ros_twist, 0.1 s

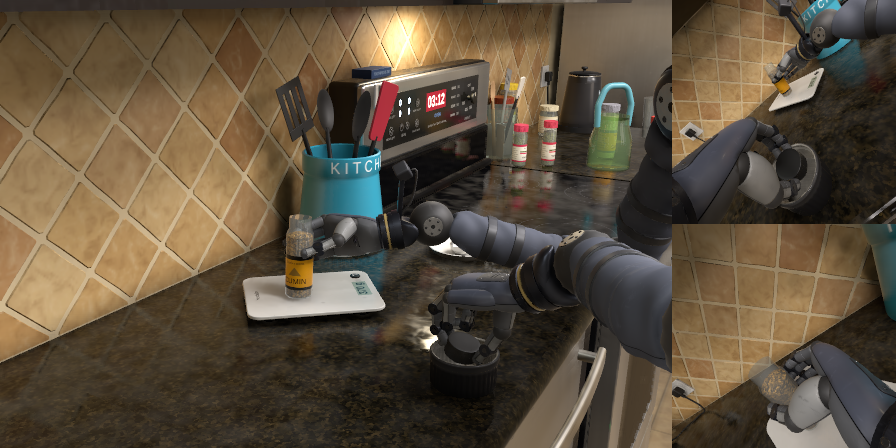R 556 -511 1014, 89 39 -24, 40 -92 0, 35, tips 16 20 124, 21 69 125, 4 71 125, -12 70 122, -28 87 110. L 393 -216 969, 18 -25 -95, -56 77 -31, 35, tips 16 -20 124, 24 -71 125, 6 -69 125, -10 -43 56, -22 -42 50. Camera 740 573 1395, -21 -93 -30, -98 22 0

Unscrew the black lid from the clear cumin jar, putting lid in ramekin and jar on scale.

right_twist: {linear: {x: 0.000, y: 0.000, z: -0.004}, angular: {x: 0.00, y: 0.00, z: 0.00}}
right_gripper: {position: 0.021}
right_thumb: {thumb_x: -0.011, thumb_y: -0.090, thumb_z: 0.050}
right_index: {index_x: 0.001, index_y: 0.051, index_z: 0.023}
right_middle: {middle_x: -0.002, middle_y: 0.028, middle_z: 0.010}
right_ring: {ring_x: 0.002, ring_y: 0.017, ring_z: 0.004}
right_little: {little_x: 0.000, little_y: 0.000, little_z: 0.000}
left_twist: {linear: {x: 0.001, y: -0.001, z: -0.004}, angular: {x: 0.00, y: 0.00, z: 0.00}}
left_gripper: {position: 0.020}
left_thumb: {thumb_x: -0.007, thumb_y: 0.070, thumb_z: 0.030}
left_index: {index_x: 0.007, index_y: -0.045, index_z: 0.019}
left_middle: {middle_x: 0.001, middle_y: -0.029, middle_z: 0.012}
left_ring: {ring_x: 0.000, ring_y: 0.000, ring_z: 0.000}
left_little: {little_x: 0.000, little_y: 0.000, little_z: 0.000}
